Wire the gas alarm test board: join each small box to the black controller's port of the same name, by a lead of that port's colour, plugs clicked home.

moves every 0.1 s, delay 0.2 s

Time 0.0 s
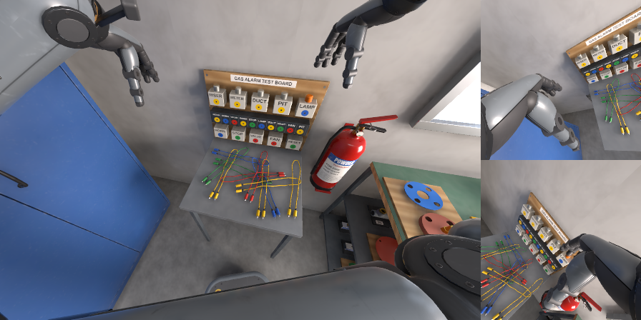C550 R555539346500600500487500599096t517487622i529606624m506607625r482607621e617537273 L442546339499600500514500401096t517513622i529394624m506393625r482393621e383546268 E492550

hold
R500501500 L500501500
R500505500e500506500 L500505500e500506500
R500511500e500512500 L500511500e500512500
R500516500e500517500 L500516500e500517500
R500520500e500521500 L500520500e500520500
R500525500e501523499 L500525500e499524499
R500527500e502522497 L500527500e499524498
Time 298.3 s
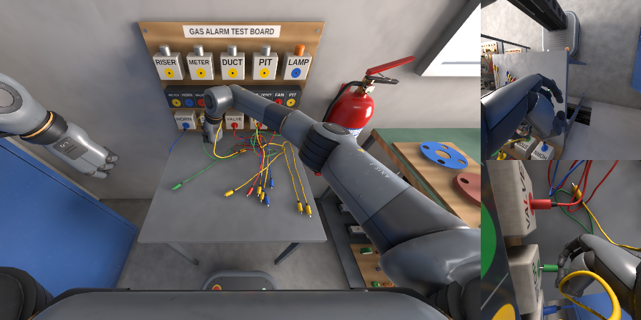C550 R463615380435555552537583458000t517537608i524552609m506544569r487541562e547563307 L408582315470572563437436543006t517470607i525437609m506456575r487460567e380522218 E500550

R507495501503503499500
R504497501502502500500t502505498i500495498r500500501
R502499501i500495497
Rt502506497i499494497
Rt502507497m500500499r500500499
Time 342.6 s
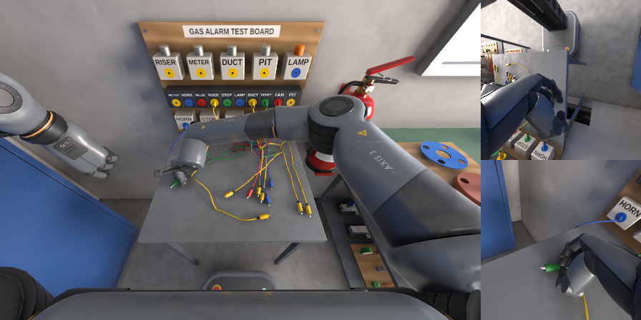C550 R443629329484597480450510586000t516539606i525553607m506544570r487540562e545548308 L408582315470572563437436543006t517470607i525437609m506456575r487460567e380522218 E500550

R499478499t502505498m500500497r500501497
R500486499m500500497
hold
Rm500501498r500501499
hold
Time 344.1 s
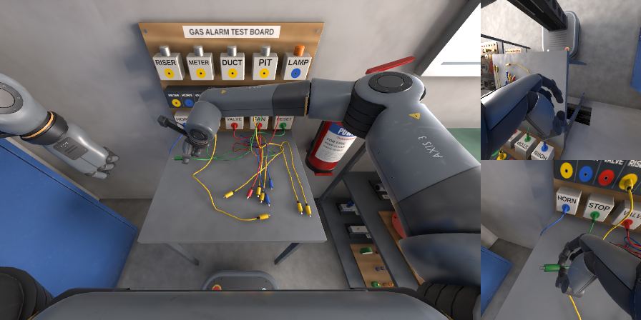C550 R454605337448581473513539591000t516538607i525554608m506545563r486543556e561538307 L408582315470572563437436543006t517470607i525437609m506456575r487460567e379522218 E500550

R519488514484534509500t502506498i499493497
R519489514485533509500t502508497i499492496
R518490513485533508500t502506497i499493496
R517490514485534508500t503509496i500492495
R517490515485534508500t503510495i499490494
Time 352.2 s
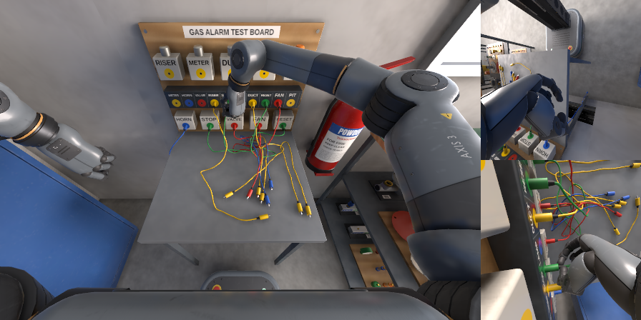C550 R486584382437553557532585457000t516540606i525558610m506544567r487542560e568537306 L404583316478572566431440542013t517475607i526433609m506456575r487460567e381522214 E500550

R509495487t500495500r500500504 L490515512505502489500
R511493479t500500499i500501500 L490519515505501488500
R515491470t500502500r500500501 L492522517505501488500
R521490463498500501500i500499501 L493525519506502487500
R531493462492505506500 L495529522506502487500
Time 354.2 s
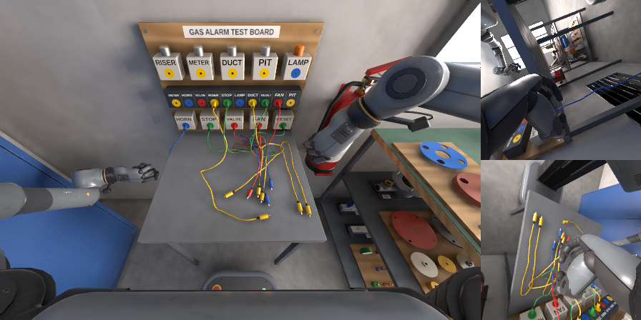C550 R559580324509573568436556448006t517530608i525563609m506544575r487540567e623526240 L403645356540531586409503542014t517475607i526432609m506456575r487460567e383565271 E500550

R530503485498507493500 L504509501
R524502488
R514501493
hold
R500500500500500499500
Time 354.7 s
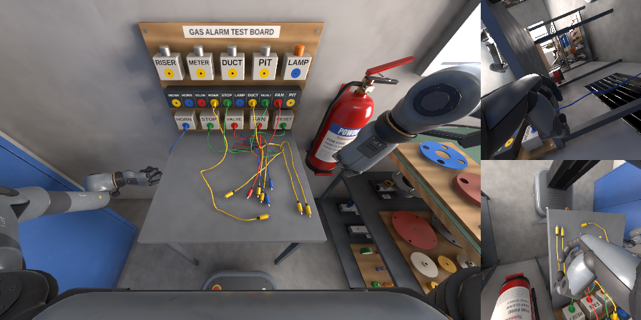C550 R577582315529572563436564457006t517530608i525563609m506544575r487540567e622523227 L405651357540531586409503541014t517475607i526432609m506456575r487460567e385569272 E500550

L500500500
hold
R500500500
R500503500e501506501 L500503500e501502502
R500509500e501512501 L500509500e501508502
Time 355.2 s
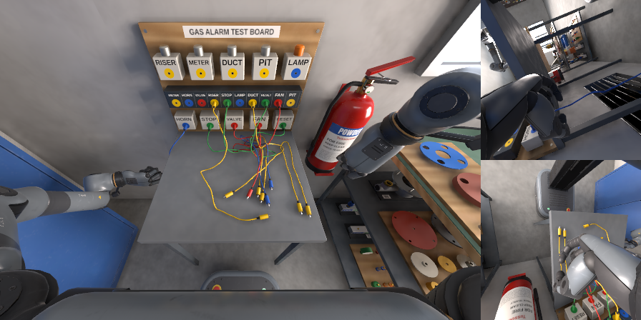C550 R577582315530572563437564457006t517530608i525563609m506544575r487540567e622523227 L405651356540531586409503541014t517475607i526432609m506456575r487460567e385569272 E500550

R500516500e500516500 L500516500e501515501
R500521500e500519500 L500521500e501521501
R500525500e500520501 L500525500e502526501
R500522500e500520501 L500522500e501523500
R500519500e500519500 L500520500e500520500
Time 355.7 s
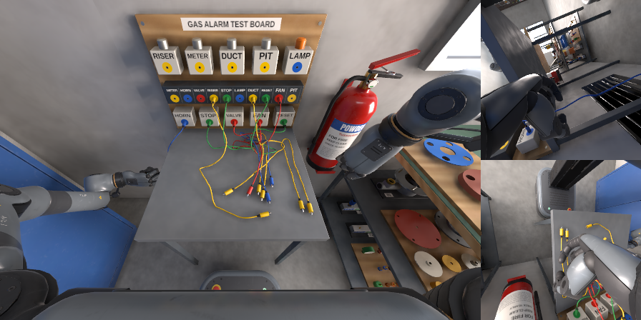C550 R577583315530572563437564457006t517530608i525563609m506544575r487540567e622525227 L405652356540531586409503541014t517475607i526432609m506456575r487460567e385571273 E500550

R500518500e500519500 L500518500e500519500
R500518500e500518500 L500518500e500518500
R500519500e500518500 L500519500e500519500
R500518500e500518500 L500518500e500518500
R500517500e500518500 L500517500e499517500
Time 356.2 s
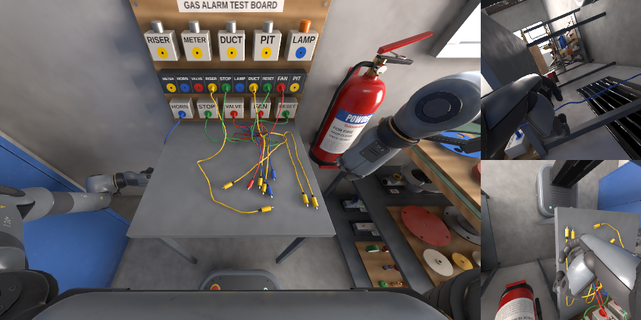C550 R577584315530572563437564457006t517530608i525563609m506544575r487540567e622525227 L405653356540531586409503541014t517475607i526432609m506456575r487460567e386571273 E500550

R500517500e500519500 L500516500e499517500
R500518500e500519500 L500518500e500518500
R500518500e500519500 L500519500e500519500
R500519500e500519500 L500519500e500519500
R500519500e500519500 L500518500e500519500
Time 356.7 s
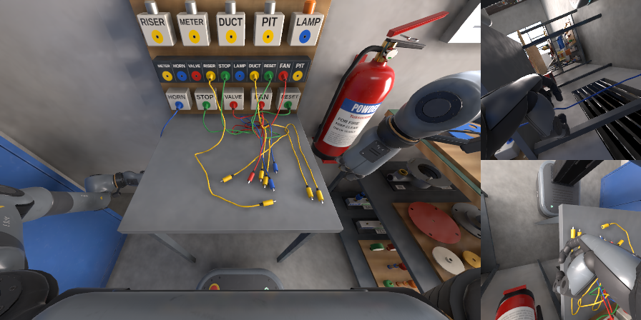C550 R577584315530572563437564457006t517530608i525563609m506544575r487540567e622525227 L405653357540531586409503541014t517475607i526432609m506456575r487460567e385571273 E500550

R500516500e500518499 L500516500e499516500
R500511500e499518499 L500511500e497511499
L500505499
hold
hold
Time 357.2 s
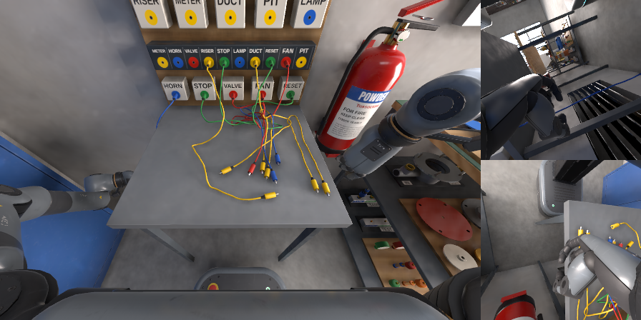C550 R577582315530572563437564457006t517530608i525563609m506544575r487540567e622524227 L405651356540531586409503541014t517475607i526432609m506456575r487460567e385568272 E500550

L501501500
hold
L501501501
L508503504501498500500
L516505509501496499500
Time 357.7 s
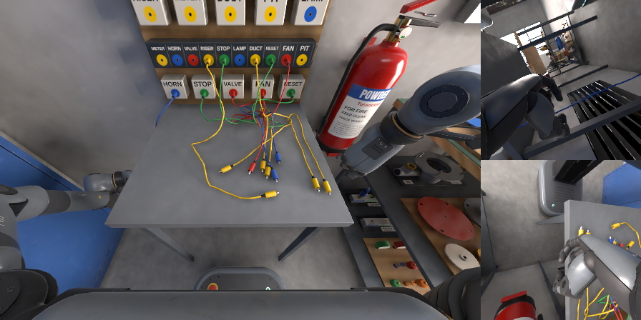C550 R577582315530572563437564457006t517530608i525563609m506544575r487540567e622524227 L405651356540531586409503541014t517475607i526432609m506456575r487460567e385568272 E500550

L519506512501495499500
L520506512502494500500
L521507511502494500500
L520507511501495499500
L514504513501497500500
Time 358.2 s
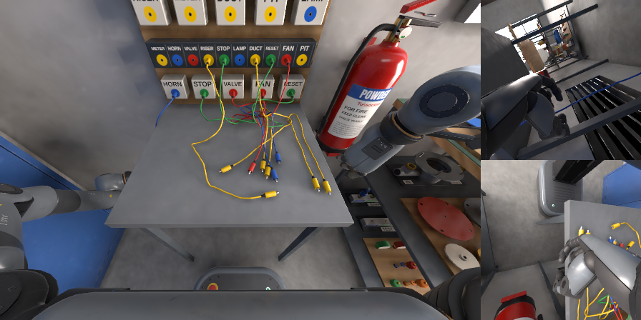C550 R577582315530572563437564457006t517530608i525563609m506544575r487540567e622524227 L414653362533528590406503534014t517475607i526432609m506456575r487460567e386570273 E500550

L508501515t500499500i500501500
L505499514t501498500i500502500m500500499r500500499
L503500510t500499500i500501500m500500499r500500499
L502500505t501497499i500502499
Lt500500501i500499500m500500501r500500501
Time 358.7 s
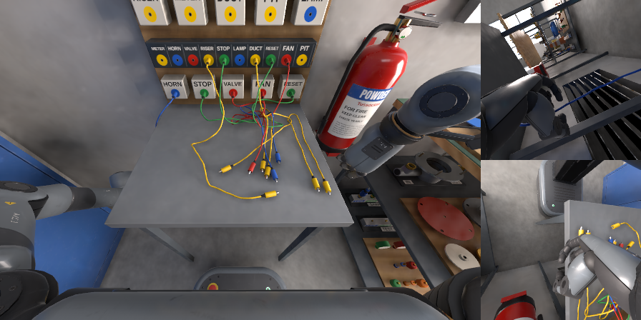C550 R577582315530572563437564457006t517530608i525563609m506544575r487540567e622524227 L419655369530527591405503530013t517474607i526434609m506456575r487460566e389573276 E500550

Lm500500501r500500501
Lt500501501i500499501
Lt500499500i500501501
L498501499t500498499i500502500m500500499r500500499
L496501497t500498500m500500499r500500499
Lt500496500i500505500m500500499r500501500
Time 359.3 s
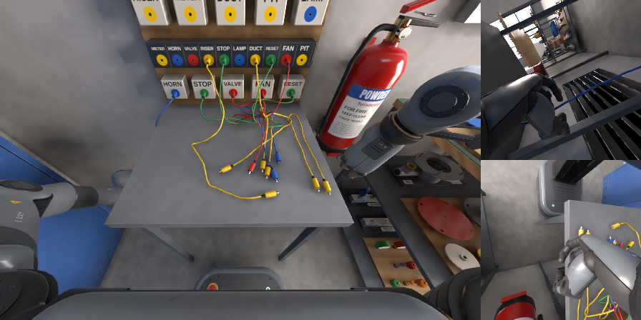C550 R577582315530572563437564457006t517530608i525563609m506544575r487540567e622524227 L419655370530527591405503530011t517473608i526434609m506456575r487460567e389574276 E500550

Lm500500501r500500501
Lt500497500i500505500m500500501
Lt500498500i500505500
Lt500498500i500505500
Lt500498500i500505500
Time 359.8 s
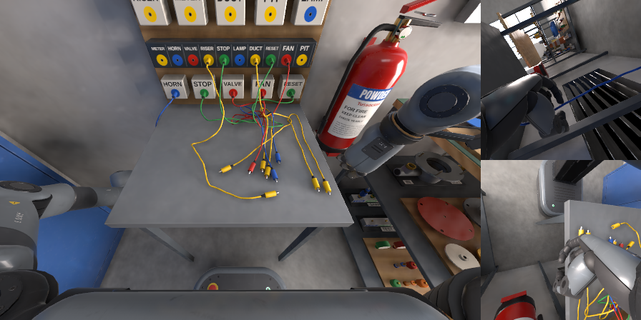C550 R577582315530572563437564457006t517530608i525563609m506544575r487540567e622524227 L419655369530527591405503530004t517469608i525440609m506456575r487460567e389574276 E500550

Lt500497500i500505500
Lt500496500i500505500
Lt500496500i500505500
Lt500496500i500505499
Lt500496500i500505499
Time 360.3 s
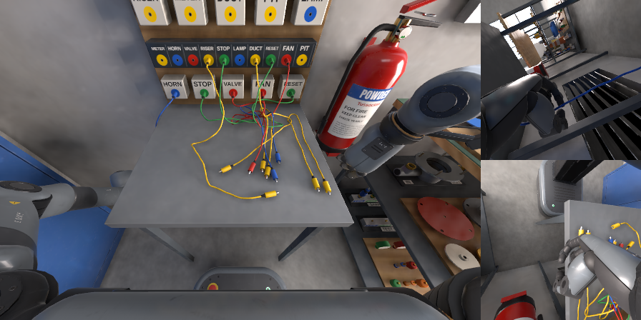C550 R577582315530572563437564457006t517530608i525563609m506544575r487540567e622524227 L419655369530527591405503530000t517464608i524448609m506456575r487460567e389574276 E500550

L499500499t500495500i500504499
L496499498t500495499e500496501
L492497496t500494499
L485494492t500494499
L478492488
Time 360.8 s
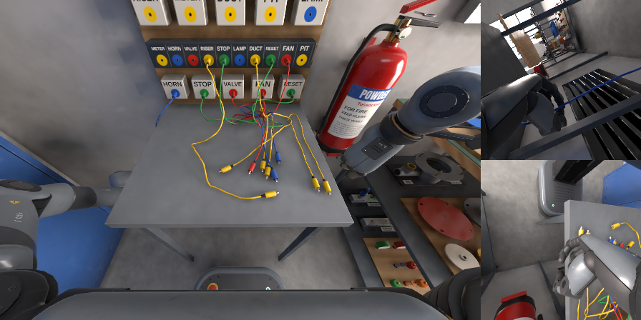C550 R577582315530572563437564457006t517530608i525563609m506544575r487540567e622524227 L417655368530527591405503530000t517461609i524451610m506456575r487460567e389572276 E500550

L474490486t501493499
L474491486t502495496i500505496m500500499r500500499
L484494491t502491494i499509493m500500497r500500497
Lt503487491i499513490
Lm500500497r500500497
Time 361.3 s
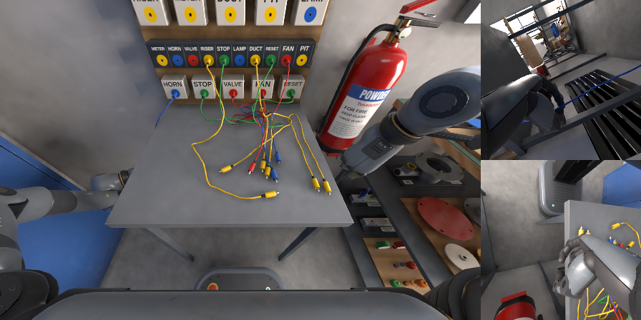C550 R577582315530572563437564457006t517530608i525563609m506544575r487540567e622524227 L405650362530527591405503530000t516459608i524450609m506456574r487460566e384568271 E500550

L500500501m500500497r500500497
Lt504488494m500500497r500500497
Lm500500497r500500497
Lm500500497r500500497
Lm500500497
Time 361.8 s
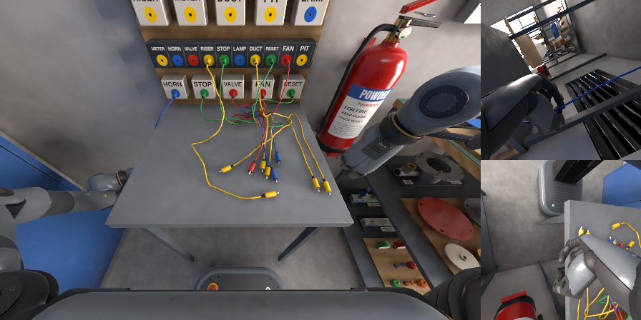C550 R577582315530572563437564457006t517530608i525563609m506544575r487540567e622524227 L405650362530527591405503530000t515457607i524451608m506456569r487460562e384569271 E500550

Lm500500497r500499497
Lm500500497
Lm500500497r500499498
Lm500499498r500499498
hold
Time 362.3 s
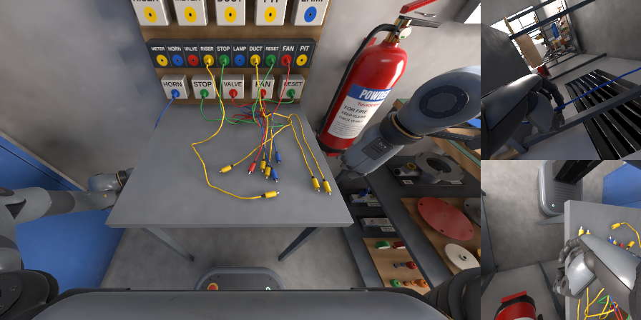C550 R577582315530572563437564457006t517530608i525563609m506544575r487540567e622524227 L405650362530527591405503530000t515457607i524451608m506456565r487459558e384569271 E500550

Lr500499499
hold
hold
hold
hold
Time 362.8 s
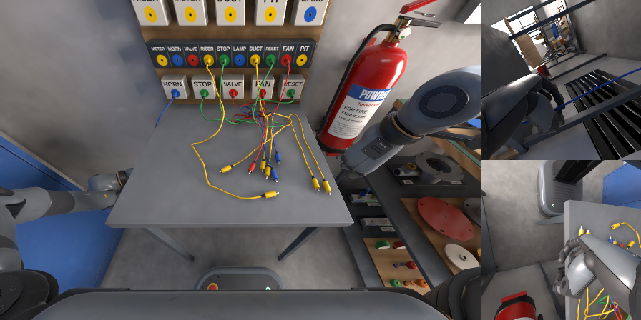C550 R577582315530572563437564457006t517530608i525563609m506544575r487540567e622524227 L405650362530527591405503530000t515457607i524451608m506455564r486457556e384569271 E500550

hold
hold
hold
hold
hold
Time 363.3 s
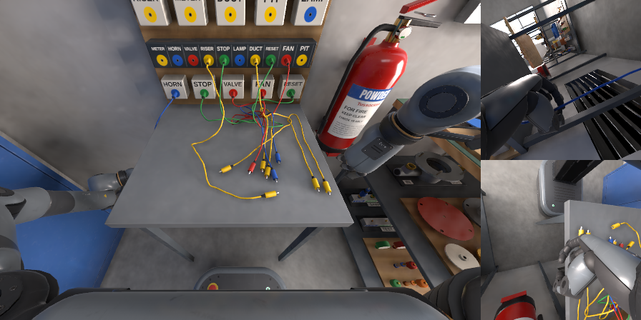C550 R577582315530572563437564457006t517530608i525563609m506544575r487540567e622524227 L405650362530527591405503530000t515457607i524451608m506455564r486457556e384569271 E500550

hold
hold
hold
hold
hold
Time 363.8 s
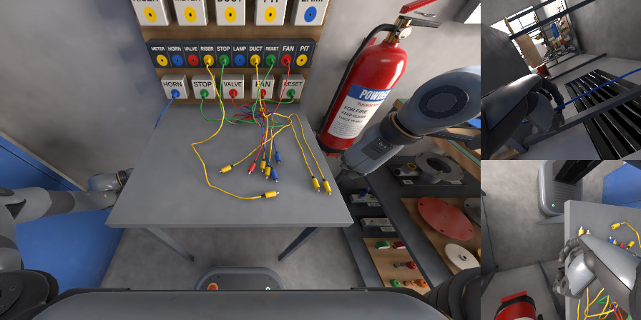C550 R577582315530572563437564457006t517530608i525563609m506544575r487540567e622524227 L405650362530527591405503530000t515457607i524451608m506455564r486457556e384569271 E500550

hold
hold
hold
hold
hold
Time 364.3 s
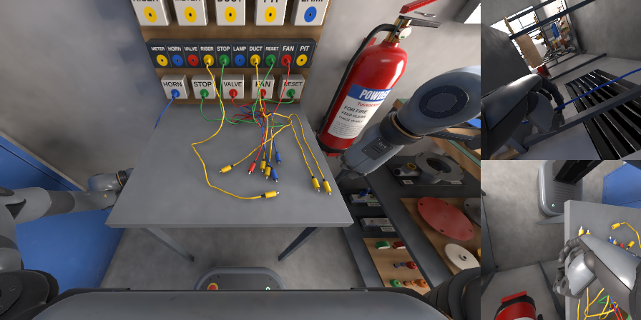C550 R577582315530572563437564457006t517530608i525563609m506544575r487540567e622524227 L405650362530527591405503530000t515457607i524451608m506455564r486457556e384569271 E500550

hold
hold
hold
hold
hold
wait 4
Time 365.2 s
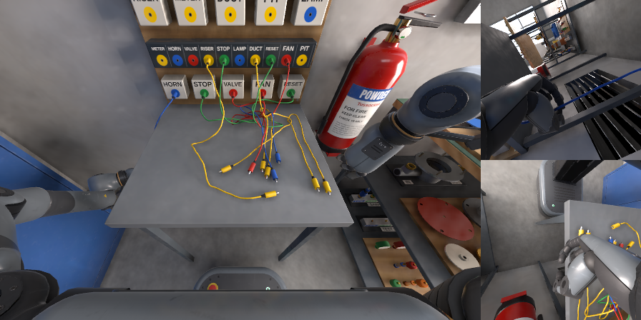C550 R577582315530572563437564457006t517530608i525563609m506544575r487540567e622524227 L405650362530527591405503530000t515457607i524451608m506455564r486457556e384569271 E500550

hold
hold
hold
hold
hold
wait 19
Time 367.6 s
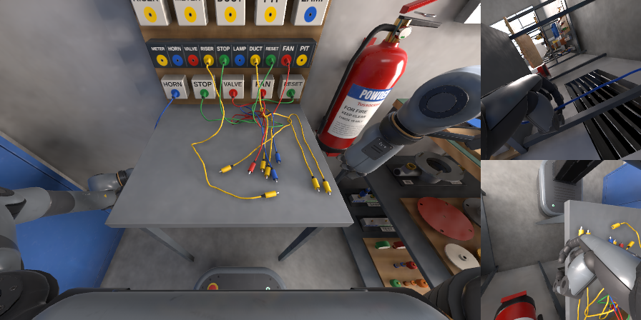C550 R577582315530572563437564457006t517530608i525563609m506544575r487540567e622524227 L405650362530527591405503530000t515457607i524451608m506455564r486457556e384569271 E500550

hold
hold
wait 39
L504501502t504489494i499511492
L509503504t504492496i500508495m500501502r500501502
L516506506t503502499i500498499m500500506r500501505
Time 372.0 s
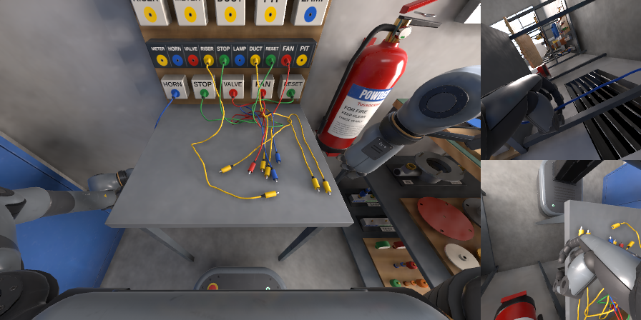C550 R577582315530572563437564457006t517530608i525563609m506544575r487540567e622524227 L406650362530527591405503530000t515457607i524451608m506455564r486457556e384569271 E500550

L522509506t502512501i501486500m500501510r500502509
L524510507t502518501i502481500m500500509r500501508e507505508
L522509507500499499500e508503508
L514506502502495499500m500500502e501502500
L505505495504490500500t500503499e492501488
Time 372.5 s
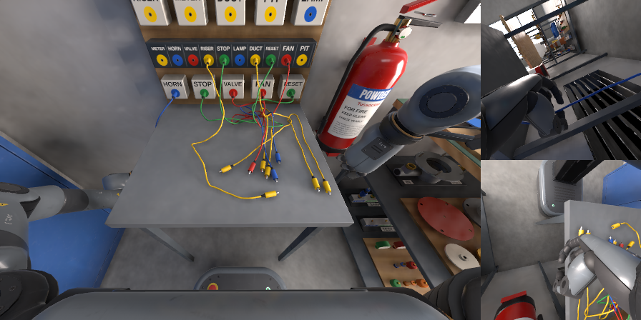C550 R577582315530572563437564457006t517530608i525563609m506544575r487540567e622524227 L416655366530527591405504530011t517473608i526434609m506456574r487459566e388571275 E500550

R500500499 L500505492504488500500e490501485
L501504492505488499500
L501504494505489499500
L501504494504489499500
L501502496
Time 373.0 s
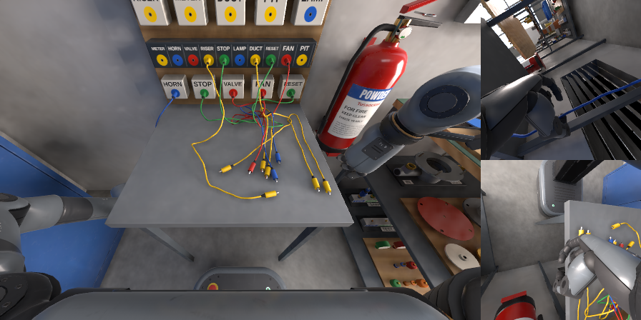C550 R577582315530572563437564457006t517530608i525563609m506544575r487540567e622524227 L418657363511520597401503511015t517476607i526432609m506456575r487459566e384573268 E500550

L500501498501498500500
L500500500
hold
hold
hold
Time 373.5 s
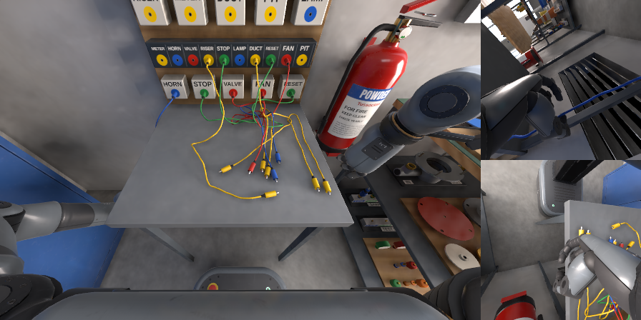C550 R577582315530572563437564457006t517530608i525563609m506544575r487540567e622524227 L418658362505517598400503505015t517476607i526432609m506456575r487459566e383574267 E500550

hold
hold
hold
hold
hold
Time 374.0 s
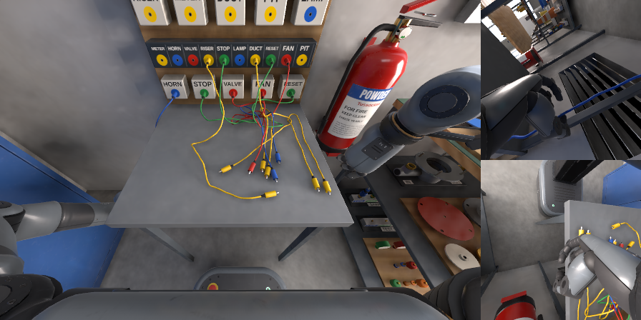C550 R577582315530572563437564457006t517530608i525563609m506544575r487540567e622524227 L418658362505517598400503505015t517476607i526432609m506456575r487459566e383574267 E500550

hold
hold
hold
hold
hold
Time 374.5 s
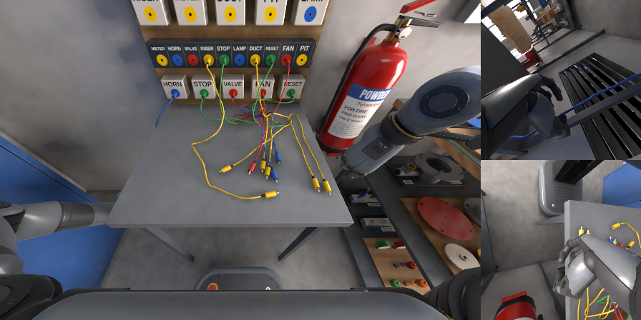C550 R577582315530572563437564457006t517530608i525563609m506544575r487540567e622524227 L418658362505517598400503505015t517476607i526432609m506456575r487459566e383574267 E500550

hold
hold
hold
hold
hold
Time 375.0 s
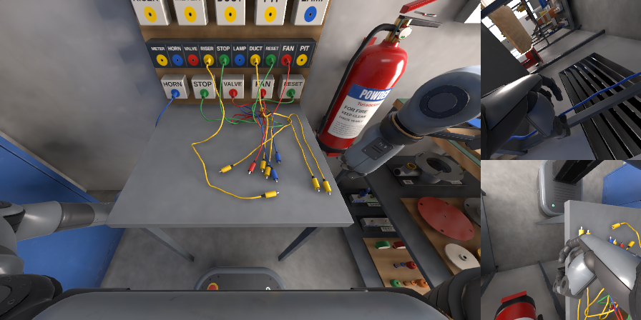C550 R577582315530572563437564457006t517530608i525563609m506544575r487540567e622524227 L418658362505517598400503505015t517476607i526432609m506456575r487459566e383574267 E500550

L500500509t500501500i500499500
L500500517
L499500521502503500500i500499500
L499500519504505500500i500501500
L501499510503504500500i500501500
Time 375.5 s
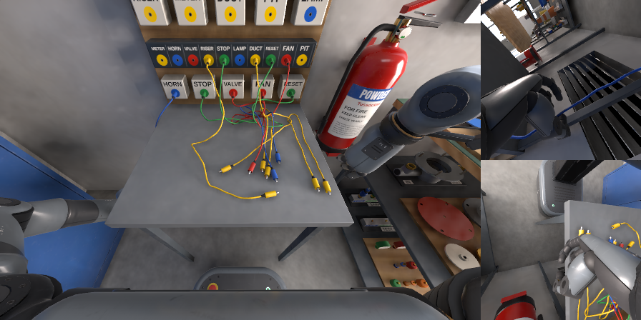C550 R577582315530572563437564457006t517530608i525563609m506544575r487540567e622524227 L417658368507516598400503506016t517476607i526431609m506456575r487459566e386577270 E500550

L502499500t500498500i500502500
L502500494t500497500i500502500
L502500492t500498500
L501500495t500498499i500503499
Lt501494498i500507497m500500497r500500498
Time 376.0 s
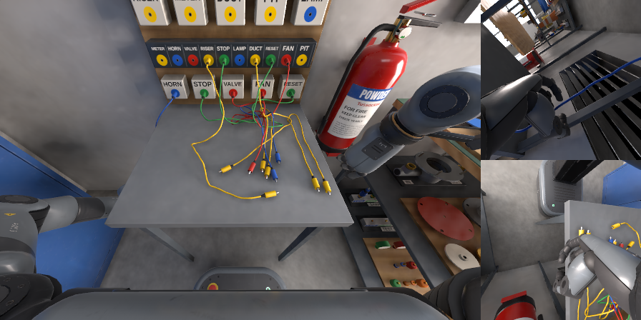C550 R577582315530572563437564457006t517530608i525563609m506544575r487540567e622524227 L418658369510514599401503510013t517474607i526433609m506456575r487459566e387578271 E500550

Lt500500501i500501500m500500501r500501500
Lt500501501i500498501m500500501
Lr500500502
hold
hold
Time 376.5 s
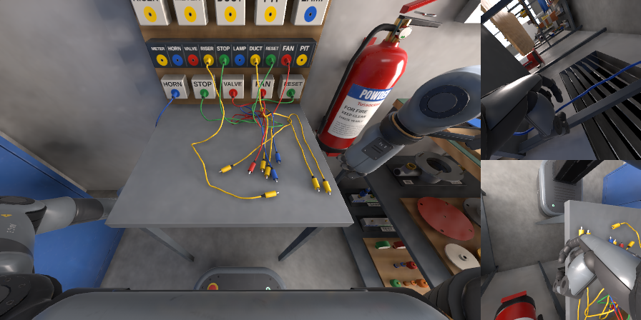C550 R577582315530572563437564457006t517530608i525563609m506544575r487540567e622524227 L418658368510514599401503510011t518473607i526434608m506456575r487460566e387578271 E500550

hold
hold
hold
hold
hold
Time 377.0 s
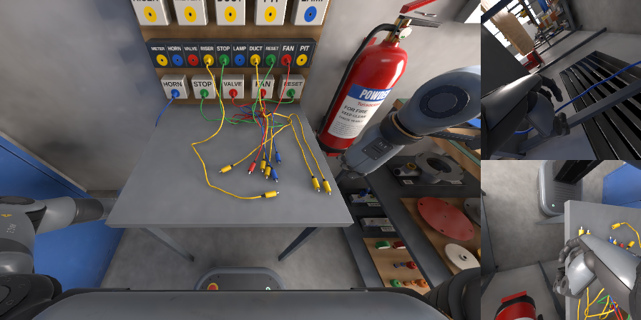C550 R577582315530572563437564457006t517530608i525563609m506544575r487540567e622524227 L418658368510514599401503510012t517474607i526434609m506456575r487459567e387578271 E500550

hold
hold
hold
hold
hold
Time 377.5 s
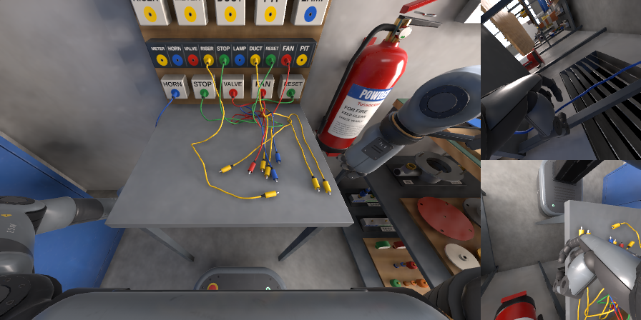C550 R577582315530572563437564457006t517530608i525563609m506544575r487540567e622524227 L418658368510514599401503510012t517474607i526434609m506456575r487459567e387578271 E500550

hold
hold
hold
hold
hold
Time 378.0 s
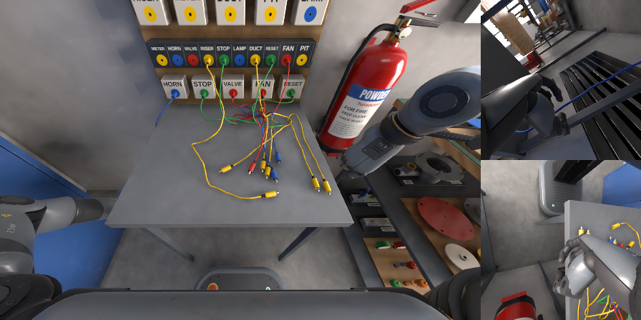C550 R577582315530572563437564457006t517530608i525563609m506544575r487540567e622524227 L418658368510514599401503510012t517474607i526434609m506456575r487459567e387578271 E500550

hold
hold
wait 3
L498500498t500499500
L496500496t500497499i500502499m500500499r500500499
L497500497t500498500i500502500m500500499
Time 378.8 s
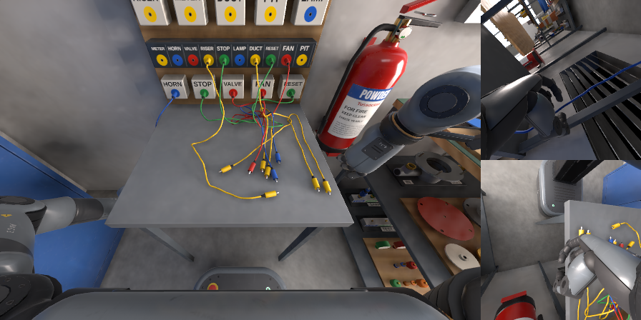C550 R577582315530572563437564457006t517530608i525563609m506544575r487540567e622524227 L418658368510514599401503510012t517474607i526434609m506456575r487459567e387578270 E500550

Lt500499500i500501500
Lt501495499i500504499m500500498r500500498
Lt500497500i500503500m500500501r500500501
Lt500498499i500503499m500500501r500501500
Lt499502501i500500501r500500501
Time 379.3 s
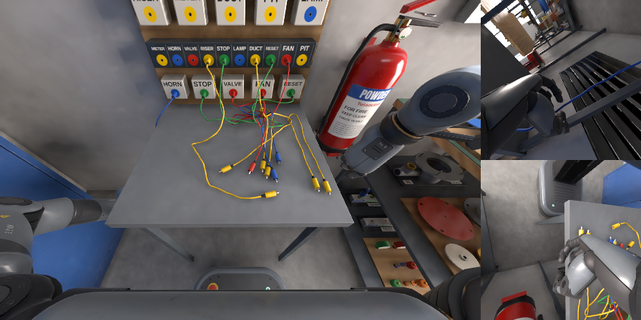C550 R577582315530572563437564457006t517530608i525563609m506544575r487540567e622524227 L417658367510514599401503510005t518469607i525438608m506456573r487459565e387578270 E500550

Lt500501500i500501500
Lt500496498i499505498m500500497r500500498
Lt500499500i500501500m500500501r500500501
Lt500496499i500503499m500500498r500500499
Lt500500502i500500502m500500502r500500501
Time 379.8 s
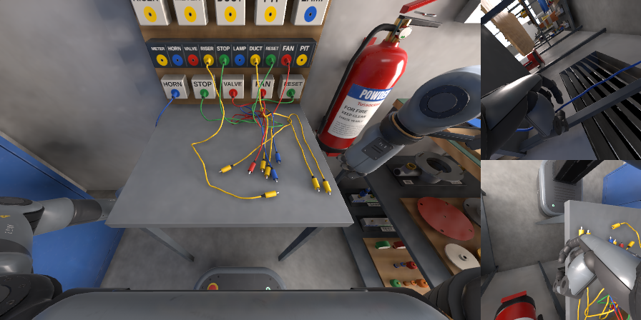C550 R577582315530572563437564457006t517530608i525563609m506544575r487540567e622524227 L417658367510514599401503510002t518467606i525441607m506456573r487460565e387578270 E500550

Lt500497501i500503501
Lt500497501i500503501r500500501
Lt500496500i500504500
Lt500496500i500504500
Lt500496500i500505500
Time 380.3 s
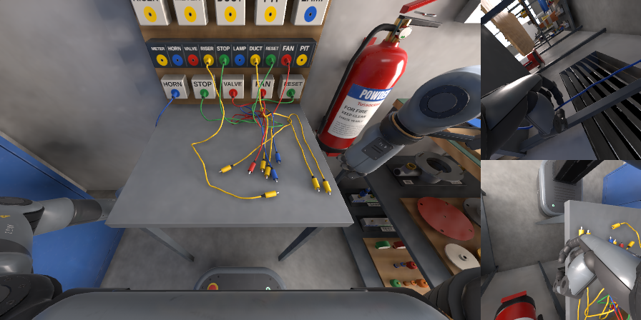C550 R577582315530572563437564457006t517530608i525563609m506544575r487540567e622524227 L417658367510514599401503510000t518464607i525444609m506456575r487460567e387578270 E500550

Li500505500
Lt500496500i500505499
Lt500497498i500504498m500500499
Lt501491496i500508495m500500497r500500497
Lt501487493i499512492
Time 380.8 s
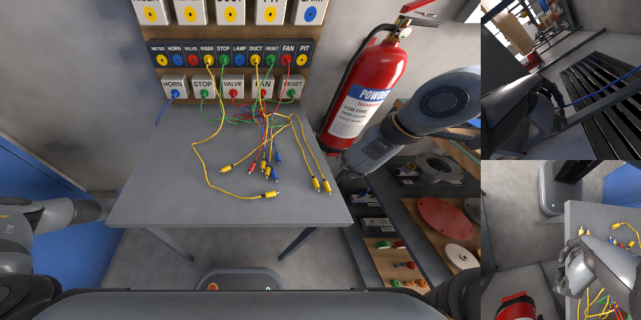C550 R577582315530572563437564457006t517530608i525563609m506544575r487540567e622524227 L417658367510514599401503510000t518463609i524447610m506456575r487460567e387578270 E500550

Lt502487493i499512492m500500497r500500497
Lm500500497r500500497
Lm500500497r500500497
Lm500500497r500500497
Lm500500497r500500497
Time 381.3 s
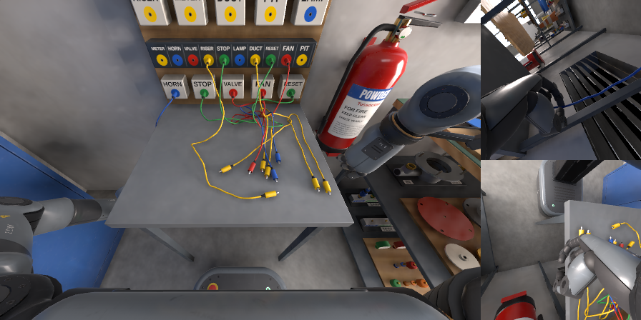C550 R577582315530572563437564457006t517530608i525563609m506544575r487540567e622524227 L417658367510514599401503510000t518462608i524447609m506456570r487460562e387578270 E500550

Lm500500497
Lm500500497r500499497
Lm500500497
Lm500500497
Lm500499498r500499499
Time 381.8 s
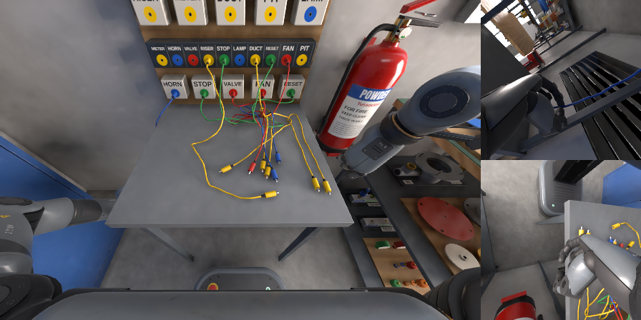C550 R577582315530572563437564457006t517530608i525563609m506544575r487540567e622524227 L417658367510514599401503510000t518462608i524447609m506456566r487459558e387578270 E500550

L496499499
L491497498r500499499e499496502
L487496497
L484495497
L483495496
